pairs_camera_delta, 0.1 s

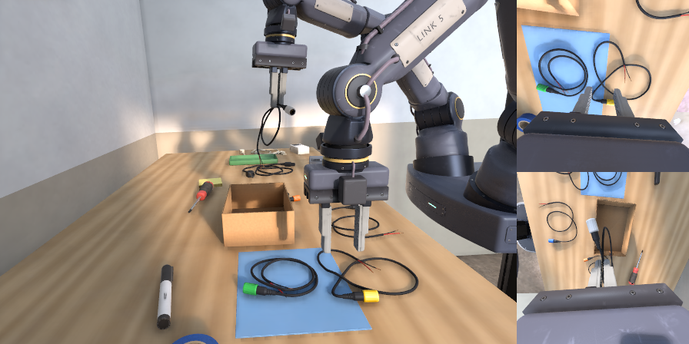R 41 -155 680, -4 98 20, -98 0 -20, 3. L 129 108 467, 4 97 25, 100 -5 3, 40. Camera 289, -4 -97 -25

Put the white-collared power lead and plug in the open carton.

R: position x=-30 y=+8 z=-23 rotation rx=-4.9 ry=+2.2 rz=+8.6 grip=-3 | L: position x=+0 y=+0 z=+0
